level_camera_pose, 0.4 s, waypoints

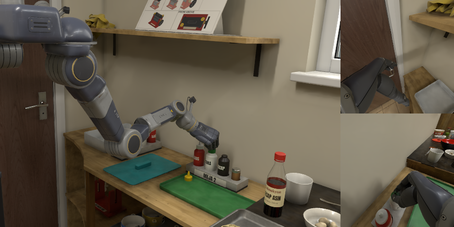R 196 463 1303, 29 81 51, 89 -2 -46, 0, tips 16 35 124, 16 54 126, 7 44 65, -10 42 58, -21 41 53. L -496 139 1574, 37 88 30, 63 0 -78, 96, tips 15 12 123, 21 -106 124, 4 -106 125, -13 -107 122, -28 -104 102. Base. Camera 602, 1 25 97, 100 -5 0
R549616576529581551589498454000t500500500i500500500m500500500r500500500l500500500 L376535644537588530563500422096t500500500i500500500m500500500r500500500l500500500 B500500500

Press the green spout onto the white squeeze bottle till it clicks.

R548620575528582550589498454000t500507498i501493498 B499499500
